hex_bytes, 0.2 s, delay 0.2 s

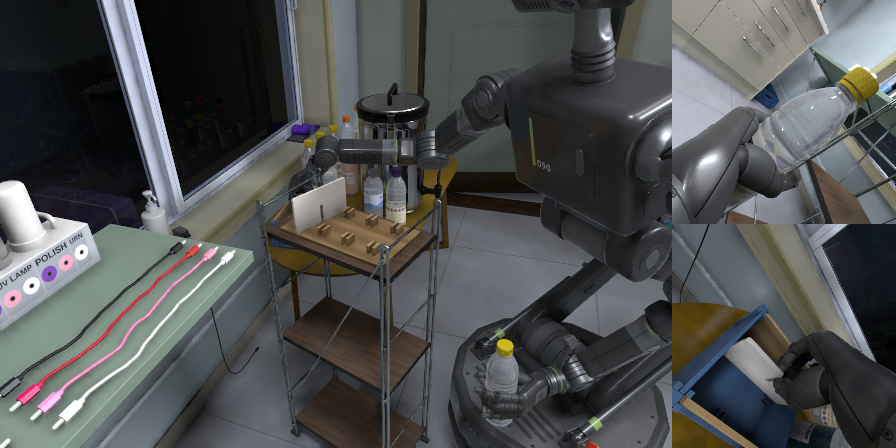R -141 722 1357, 11 97 22, -98 6 19, 0, tips 17 43 122, 23 59 122, 4 57 119, -10 41 66, -22 39 59. L 269 845 716, -95 1 32, 32 3 95, 27, tips 16 -21 124, 24 -75 128, 4 -51 115, -12 -51 117, -28 -91 108. Base. Camera 1278, -3 51 86, 100 6 0

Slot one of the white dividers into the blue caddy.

80C80782084B7FB7FCFFF800800800800800800800800800800800800800800800800800800800800800DFE800800800800800800800800800800800800800800800800800800
